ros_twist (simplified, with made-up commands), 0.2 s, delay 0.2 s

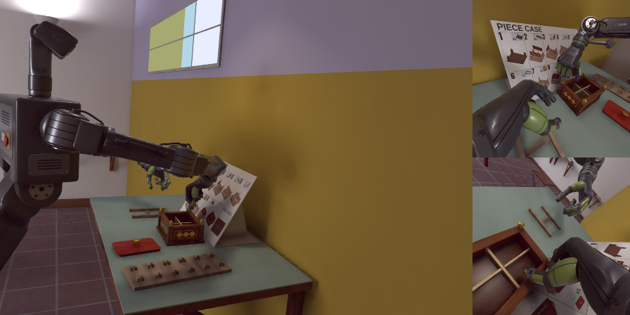R 572 -74 90, 0 0 -100, -4 100 0, 0, tips 59 19 118, 19 31 100, 5 37 71, -10 40 66, -22 39 60. L 513 119 138, -38 -60 -70, -83 56 -3, 34, tips 15 -22 125, 23 -71 126, 6 -71 126, -10 -40 66, -22 -39 60. Base. Camera -259 -1228 535, 66 73 -15, 75 -66 10

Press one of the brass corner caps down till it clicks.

right_twist: {linear: {x: 0.004, y: -0.003, z: -0.033}, angular: {x: 0.00, y: 0.00, z: 0.00}}
right_gripper: {position: 0.001}
right_thumb: {thumb_x: 0.005, thumb_y: 0.000, thumb_z: -0.002}
right_index: {index_x: 0.000, index_y: 0.002, index_z: -0.015}
right_middle: {middle_x: 0.000, middle_y: 0.000, middle_z: 0.000}
right_ring: {ring_x: 0.000, ring_y: 0.000, ring_z: 0.000}
right_little: {little_x: 0.000, little_y: 0.000, little_z: 0.000}
left_twist: {linear: {x: 0.000, y: 0.000, z: 0.000}, angular: {x: 0.00, y: 0.00, z: 0.00}}
left_gripper: {position: 0.034}
left_thumb: {thumb_x: 0.000, thumb_y: 0.000, thumb_z: 0.000}
left_index: {index_x: 0.000, index_y: 0.000, index_z: 0.000}
left_middle: {middle_x: 0.000, middle_y: 0.000, middle_z: 0.000}
left_ring: {ring_x: 0.000, ring_y: 0.000, ring_z: 0.000}
left_little: {little_x: 0.000, little_y: 0.000, little_z: 0.000}
cmd_vel: {linear: {x: 0.000, y: 0.000}, angular: {z: 0.00}}
